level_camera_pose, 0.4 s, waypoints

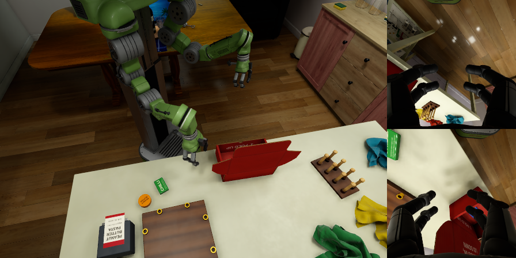R -3 782 464, 17 98 -1, 48 -8 87, 60, tips 19 -38 146, 18 39 147, -18 38 147, -18 -37 147. L 259 773 911, 11 97 -22, 53 13 84, 46, tips 18 31 130, 18 -31 130, -18 -31 130, -18 31 130. Base. Camera 929, -2 79 61, 100 3 0
R499696366517598499548492587060t500500500i500500500m500500500r500500500 L565693478511597478553513584046t500500500i500500500m500500500r500500500 B500500500

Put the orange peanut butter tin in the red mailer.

R499696366517599499548492587061m500501500 B574591353
